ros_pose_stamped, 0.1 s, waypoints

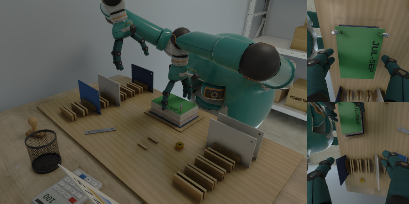R 388 -199 214, -21 21 -95, 97 -5 -22, 116, tips 0 -67 145, 12 66 147, -12 66 147. L 327 -20 82, 1 0 -100, 100 0 1, 116, tips 0 67 145, 12 -66 147, -12 -66 147. Base. Camera 962 488 512, -62 -62 -48, -71 70 2
right_pose: {position: {x: 0.3881, y: -0.1986, z: 0.2142}, orientation: {x: -0.724, y: -0.673, z: 0.002, w: 0.150}}
right_gripper: {position: 0.1157}
right_thumb: {thumb_x: 0.0000, thumb_y: -0.0668, thumb_z: 0.1453}
right_index: {index_x: 0.0115, index_y: 0.0663, index_z: 0.1469}
right_middle: {middle_x: -0.0115, middle_y: 0.0658, middle_z: 0.1465}
left_pose: {position: {x: 0.3267, y: -0.0204, z: 0.0820}, orientation: {x: 0.705, y: 0.709, z: 0.003, w: 0.004}}
left_gripper: {position: 0.1160}
left_thumb: {thumb_x: 0.0000, thumb_y: 0.0673, thumb_z: 0.1453}
left_index: {index_x: 0.0115, index_y: -0.0658, index_z: 0.1466}
left_middle: {middle_x: -0.0115, middle_y: -0.0658, middle_z: 0.1466}
base: {forward: 0.0000, left: 0.0000, turn_left: 0.000}

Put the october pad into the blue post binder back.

right_pose: {position: {x: 0.3874, y: -0.1984, z: 0.2145}, orientation: {x: -0.724, y: -0.673, z: 0.002, w: 0.150}}
right_gripper: {position: 0.1159}
right_thumb: {thumb_x: 0.0000, thumb_y: -0.0668, thumb_z: 0.1452}
right_index: {index_x: 0.0115, index_y: 0.0662, index_z: 0.1470}
right_middle: {middle_x: -0.0115, middle_y: 0.0655, middle_z: 0.1472}
left_pose: {position: {x: 0.3265, y: -0.0203, z: 0.0925}, orientation: {x: 0.707, y: 0.707, z: -0.001, w: 0.001}}
left_gripper: {position: 0.1144}
left_thumb: {thumb_x: 0.0000, thumb_y: 0.0655, thumb_z: 0.1453}
left_index: {index_x: 0.0115, index_y: -0.0648, index_z: 0.1466}
left_middle: {middle_x: -0.0115, middle_y: -0.0648, middle_z: 0.1466}
base: {forward: -0.0004, left: 0.0002, turn_left: 0.000}
